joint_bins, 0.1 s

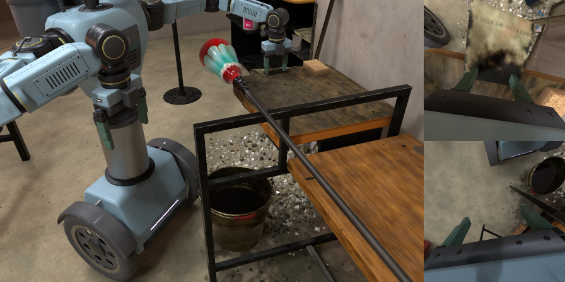R joints 89 64 -70 128 -78 106 -114, 330 -268 800, 0 0 -100, 0 100 0, 110. L joints 78 84 -89 88 89 -78 -40, 374 564 633, 0 0 -100, 69 72 0, 70. Torso joints 16. Camera 872 -758 1230, -44 70 -56, 86 50 -6

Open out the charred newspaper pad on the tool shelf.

128 128 128 128 128 128 128 255 128 128 128 128 128 129 128 162 128
